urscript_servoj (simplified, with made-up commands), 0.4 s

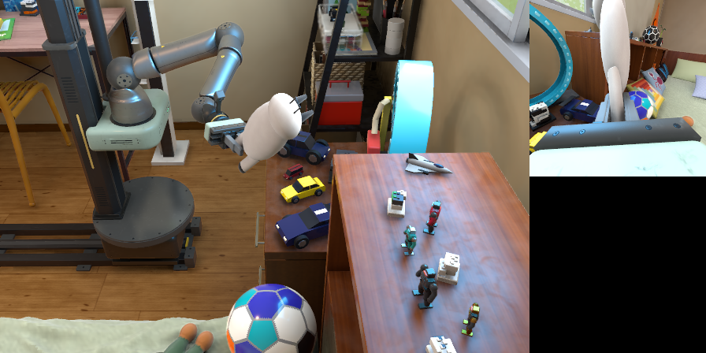R joints -14 74 -83 122 -3 -49 -117, 470 -482 366, 55 -83 -7, -81 -55 20, 19. Torso joints 284. Camera 543 -1525 1065, -2 80 -60, 100 0 -3
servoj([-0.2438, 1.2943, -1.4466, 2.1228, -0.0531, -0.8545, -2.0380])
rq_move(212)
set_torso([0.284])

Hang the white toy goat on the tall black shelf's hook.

servoj([-0.3872, 1.3248, -1.4657, 2.1268, 0.0905, -0.9467, -2.0438])
rq_move(252)
set_torso([0.285])
